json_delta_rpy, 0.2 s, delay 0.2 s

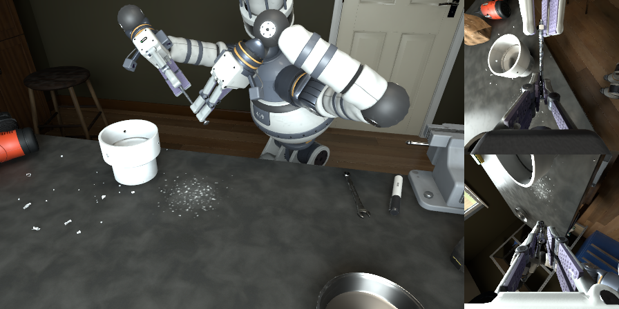R 436 116 181, -10 86 -50, -60 -45 -66, 20. L 419 205 141, 47 -40 -78, -88 -32 -37, 5. Camera 738 812 460, -46 -70 -54, -84 55 0

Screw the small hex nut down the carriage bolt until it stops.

{"right": {"position": {"x": -0.5, "y": -0.4, "z": 0.4}, "rotation": {"roll": 0.3, "pitch": -22.3, "yaw": 12.7}, "grip": 0.00}, "left": {"grip": 0.00}}
